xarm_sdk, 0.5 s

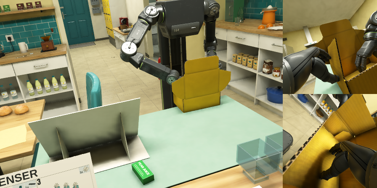R 389 -110 14, 11 -1 -99, 21 98 1, 69, tips 12 -2 104, 17 80 105, 4 79 105, -11 80 102, -23 81 89. L 375 47 101, 55 -54 -64, -72 8 -69, 56, tips 13 -6 105, 18 -74 105, 3 -74 105, -10 -75 103, -24 -76 91. Base. Camera 1531 -678 636, -90 21 -39, 28 95 -11
right.set_servo_cartesian([389.1, -109.8, 14.1, 179.5, 6.4, 168.0])
right.set_gripper_position(722)
right.move_thumb(12.2, -1.9, 104.4)
right.move_index(16.9, 79.6, 105.0)
right.move_middle(3.8, 78.8, 105.1)
right.move_ring(-10.5, 79.9, 102.3)
right.move_little(-23.3, 80.8, 89.5)
left.set_servo_cartesian([374.8, 47.3, 100.8, -132.5, -19.9, -117.0])
left.set_gripper_position(592)
left.move_thumb(12.7, -5.6, 105.0)
left.move_index(17.6, -74.2, 105.0)
left.move_middle(3.4, -74.4, 104.9)
left.move_ring(-10.1, -74.7, 102.6)
left.move_little(-23.5, -75.9, 91.4)
base.move(0.0, 0.0, 0.0)

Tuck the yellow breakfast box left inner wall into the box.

right.set_servo_cartesian([388.3, -110.8, 4.0, 179.3, 6.2, 168.1])
right.set_gripper_position(693)
right.move_thumb(13.1, 1.2, 105.1)
right.move_index(17.9, 79.1, 105.0)
right.move_middle(3.8, 79.7, 105.1)
right.move_ring(-10.5, 79.2, 102.6)
right.move_little(-23.3, 80.9, 89.0)
left.set_servo_cartesian([380.9, 28.9, 90.5, -149.7, -13.2, -142.9])
left.set_gripper_position(602)
left.move_thumb(13.3, -4.2, 104.0)
left.move_index(17.9, -74.0, 105.1)
left.move_middle(3.4, -74.5, 104.9)
left.move_ring(-10.1, -74.9, 102.6)
left.move_little(-23.4, -76.0, 91.6)
base.move(-0.1, -0.1, 0.0)
